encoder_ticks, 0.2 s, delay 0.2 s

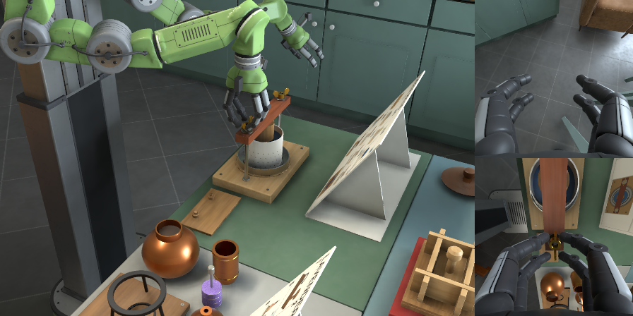R joints -35 -18 85 39 49 -134 83, 428 40 1010, 0 -1 -100, 100 1 0, 14, tips 19 -14 146, 18 16 146, -18 15 146, -18 -13 146. L joints 60 -21 58 57 17 -63 107, 348 665 928, 32 55 -77, 87 -50 0, 69, tips 19 43 147, 18 -43 146, -18 -42 147, -18 43 146. Torso joints 822. Base. Camera 950 -974 1676, -39 73 -56, 88 48 1
1655,1840,3015,2488,2606,528,2998,14,19,-14,146,18,16,146,-18,15,146,-18,-13,146,2735,1809,2708,2692,2245,1333,3260,69,19,43,147,18,-43,146,-18,-42,147,-18,43,146,822,0,0,2048

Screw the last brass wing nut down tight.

1660,1835,3046,2489,2635,495,3024,12,19,-14,146,18,14,146,-18,16,146,-18,-15,146,2735,1805,2715,2689,2246,1333,3260,70,19,43,147,18,-43,146,-18,-43,147,-18,42,146,821,0,0,2048
